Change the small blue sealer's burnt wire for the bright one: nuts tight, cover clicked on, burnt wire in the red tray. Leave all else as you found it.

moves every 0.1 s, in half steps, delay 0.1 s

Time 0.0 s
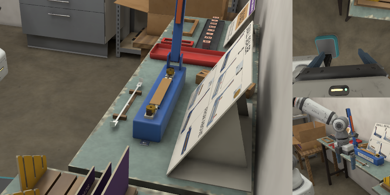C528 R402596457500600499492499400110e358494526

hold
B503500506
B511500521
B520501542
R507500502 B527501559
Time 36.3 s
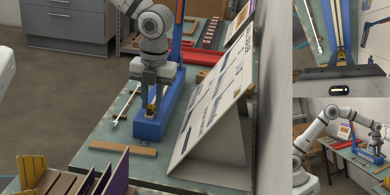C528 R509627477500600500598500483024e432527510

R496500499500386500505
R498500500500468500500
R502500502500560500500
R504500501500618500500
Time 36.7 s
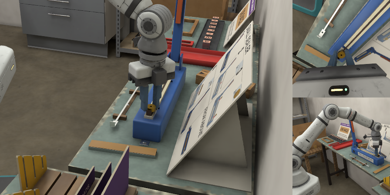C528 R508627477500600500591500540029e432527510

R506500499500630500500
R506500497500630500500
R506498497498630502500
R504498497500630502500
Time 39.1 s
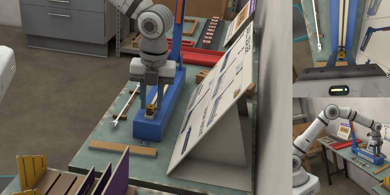C528 R509626477500600500594500466030e432527510

R503500495500632502500
R503500495498614502490
R500498500498530500500
R498498502500438498500
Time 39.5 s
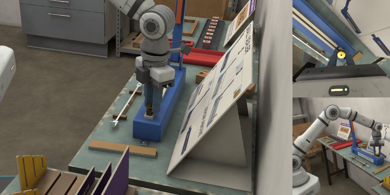C528 R509627477500600500550500413025e433528510

R497498505502382498500
R496498503502370500495
R494498503500370500500
R494498501500370498500
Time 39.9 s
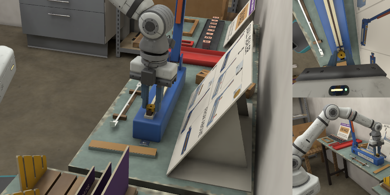C528 R509627477500600500596500472025e432528510

R494498501500370498500
R496498499502386500510
R498498500500468500505
R502500502500560500500
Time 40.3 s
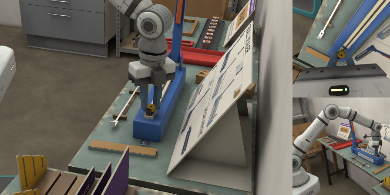C528 R508627477500600500588500547026e432527510

R504500501500618500500
R506500499500630500500
R506500499500630502500
R504498499500630502500
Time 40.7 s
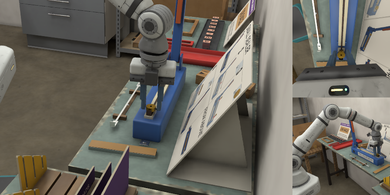C528 R509626477500600500597500476030e432527510

R504500497500632502500
R501500496498614500490
R500500498498532500500
R498500502500438500500
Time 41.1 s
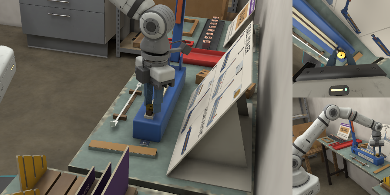C528 R509627477500600500550500413028e432528510

R496498503502382500500
R496498503502370500500
R494498503500370500500
R494500501500370498500
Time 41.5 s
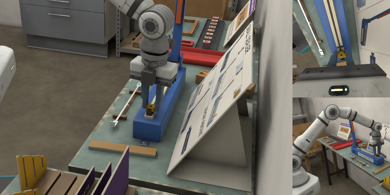C528 R509626477500600500598500482025e432527510

R494498499502370498500
R496498499502386500510
R498498500500468500505
R502500502498560500500
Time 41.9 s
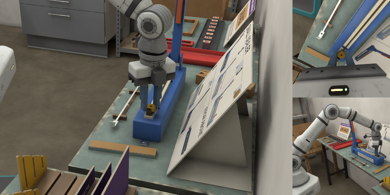C528 R508626477500600500587500550025e431527510

R504500501500616500500
R506500499500630500500
R506498497500632500500
R504500497500630502500
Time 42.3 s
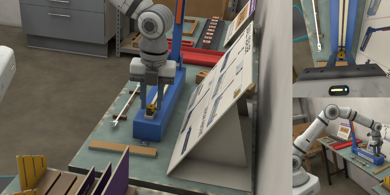C528 R509626477500600500597500476030e432527510

R504500497500630502500
R504500497500614502482
R500498500498532500500
R498498502500438500500
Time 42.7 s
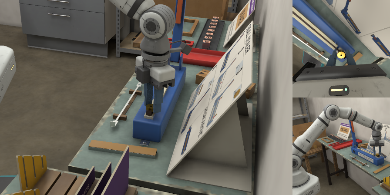C528 R510626477500600500550500413030e432528510

R496498503500382500500
R494498503502370500500
R494496501502370498500
R494496501502370498500
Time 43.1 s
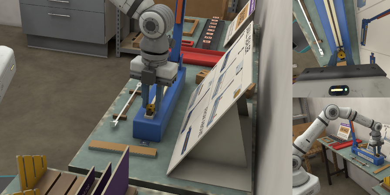C528 R509626477500600500596500472024e432527510

R494496499500370498500
R496494499500378500500
R498494498500420500500
R498494498500466500500
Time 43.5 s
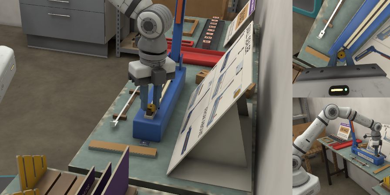C528 R508626477499600500585500553024e431527510

hold
R500494500
hold
R500496500500524498510
R502496502498570500506
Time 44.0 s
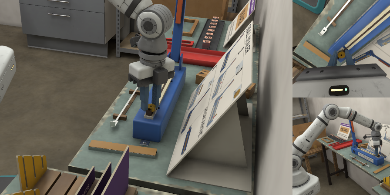C528 R508626477499600500581500559024e431527510

R504498501498606500500
R504500501500622500500
R504504499500624500500
R504502497500624502500
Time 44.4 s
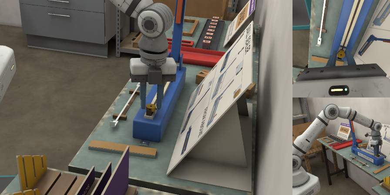C528 R509626477500600500600500491030e432527510

R502502500500572502482
R498500502500482500500
R496500501500410498500
R496498501500380500500
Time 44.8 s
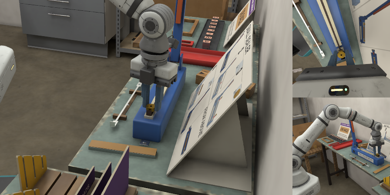C528 R509626477500600500594500467024e432527510

R494498501500376500500
R494496499500376498500
R496496499502402498500
R498498498502448500500
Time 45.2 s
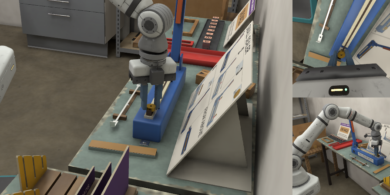C528 R508626477500600500592500539024e431526510

R500500500500484500500
hold
hold
R500500500500548500510
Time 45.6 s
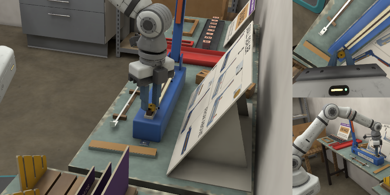C528 R508626477500600500581500559024e431526510

R504500501500594502506
R504502501500620502500
R506502501500622500500
R504502499498624500500
